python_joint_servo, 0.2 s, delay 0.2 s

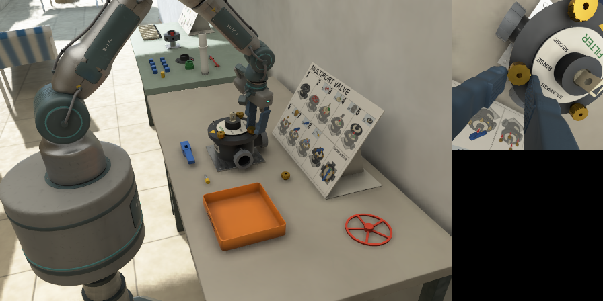R joints -16 38 100 12 44 -21, 559 185 128, -7 13 -99, -46 88 15, 29. Torso joints 259. Base. Camera 312 -935 749, 12 84 -53, 98 -17 -5
arm.servo_j([-0.274, 0.672, 1.737, 0.206, 0.775, -0.359])
arm.gripper.move(0.029)
torso.move(0.259)
base.move(0.000, 0.000, 0.000)

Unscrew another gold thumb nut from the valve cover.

arm.servo_j([-0.254, 0.612, 1.857, 0.228, 0.716, -0.408])
base.move(0.000, 0.001, 0.003)
